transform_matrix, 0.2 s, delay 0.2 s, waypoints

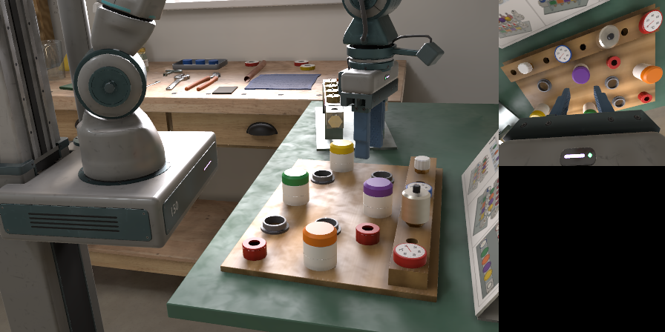R 487 -34 121, 0 0 -100, -36 -93 0, 45. Base. Camera 483 -825 397, -21 91 -36, 98 21 -6
matrix: 0.933 -0.359 -0.001 0.487 -0.359 -0.933 0.004 -0.034 -0.002 -0.003 -1.000 0.121; gripper: 0.045
base: 0.000 0.000 0.000

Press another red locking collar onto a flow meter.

matrix: 0.952 -0.307 0.006 0.487 -0.307 -0.952 0.000 -0.123 0.006 -0.002 -1.000 0.066
